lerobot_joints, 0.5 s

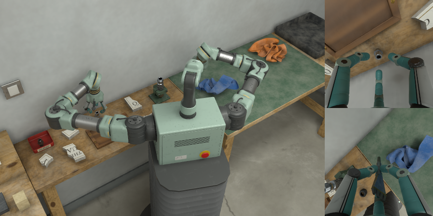R joints 87 42 -75 111 -149 110 -11, 571 -190 178, 46 3 -89, -66 -65 -37, 7, tips 0 -11 146, 10 6 146, -10 6 146. L joints 82 69 -82 113 -134 107 123, 454 393 87, 13 5 -99, -40 92 -1, 50, tips 0 33 146, 29 -16 146, -28 -16 146. Torso joints 362. Base. Camera -965 295 1478, 69 -13 -71, -18 -98 0
{"right_j1.pos": 86.7, "right_j2.pos": 41.9, "right_j3.pos": -75.1, "right_j4.pos": 110.8, "right_j5.pos": -148.5, "right_j6.pos": 110.0, "right_j7.pos": -10.7, "right_grip.pos": 5, "right_thumb_x.pos": 0.0, "right_thumb_y.pos": -11.0, "right_thumb_z.pos": 145.9, "right_index_x.pos": 9.9, "right_index_y.pos": 5.8, "right_index_z.pos": 145.9, "right_middle_x.pos": -9.9, "right_middle_y.pos": 5.8, "right_middle_z.pos": 145.8, "left_j1.pos": 81.8, "left_j2.pos": 69.2, "left_j3.pos": -81.8, "left_j4.pos": 112.6, "left_j5.pos": -133.7, "left_j6.pos": 106.8, "left_j7.pos": 123.0, "left_grip.pos": 35, "left_thumb_x.pos": 0.0, "left_thumb_y.pos": 33.0, "left_thumb_z.pos": 146.2, "left_index_x.pos": 28.8, "left_index_y.pos": -16.2, "left_index_z.pos": 146.2, "left_middle_x.pos": -28.2, "left_middle_y.pos": -15.9, "left_middle_z.pos": 146.2, "t1.pos": 361.7, "forward.pos": 0.0, "left.pos": 0.0, "turn_left.pos": 0.0}

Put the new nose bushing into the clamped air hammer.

{"right_j1.pos": 86.7, "right_j2.pos": 41.9, "right_j3.pos": -75.1, "right_j4.pos": 110.7, "right_j5.pos": -148.5, "right_j6.pos": 110.0, "right_j7.pos": -10.8, "right_grip.pos": 0, "right_thumb_x.pos": 0.0, "right_thumb_y.pos": 0.9, "right_thumb_z.pos": 139.8, "right_index_x.pos": -4.3, "right_index_y.pos": -2.8, "right_index_z.pos": 136.9, "right_middle_x.pos": 4.7, "right_middle_y.pos": -3.1, "right_middle_z.pos": 136.3, "left_j1.pos": 78.4, "left_j2.pos": 67.7, "left_j3.pos": -82.1, "left_j4.pos": 109.7, "left_j5.pos": -134.5, "left_j6.pos": 102.9, "left_j7.pos": 123.8, "left_grip.pos": 29, "left_thumb_x.pos": 0.0, "left_thumb_y.pos": 29.0, "left_thumb_z.pos": 146.2, "left_index_x.pos": 24.8, "left_index_y.pos": -14.2, "left_index_z.pos": 146.2, "left_middle_x.pos": -24.2, "left_middle_y.pos": -13.9, "left_middle_z.pos": 146.2, "t1.pos": 361.7, "forward.pos": 0.0, "left.pos": 0.1, "turn_left.pos": 0.0}
